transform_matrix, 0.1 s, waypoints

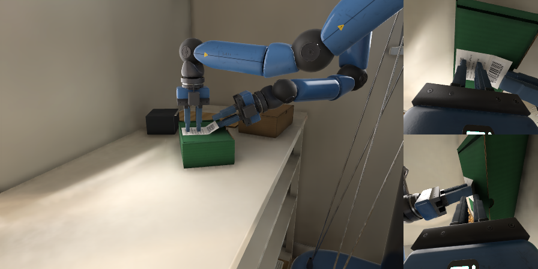R 535 -45 102, 92 13 -37, -36 -5 -93, 17. L 612 -36 87, 3 0 -100, -99 -13 -3, 23. Base. Camera 563 788 342, 3 -95 -32, -100 -2 -3
right matrix: 0.137 -0.362 0.922 0.535 -0.991 -0.046 0.129 -0.045 -0.004 -0.931 -0.365 0.102; gripper: 0.017
left matrix: 0.126 -0.991 0.034 0.612 -0.992 -0.126 0.004 -0.036 0.001 -0.034 -0.999 0.087; gripper: 0.023
base: 0.000 0.000 0.000

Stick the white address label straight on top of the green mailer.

right matrix: 0.150 -0.361 0.921 0.523 -0.989 -0.051 0.141 -0.047 -0.003 -0.931 -0.364 0.105
left matrix: 0.127 -0.991 0.035 0.612 -0.992 -0.127 0.004 -0.035 0.000 -0.036 -0.999 0.081; gripper: 0.022
base: 0.000 0.001 0.000
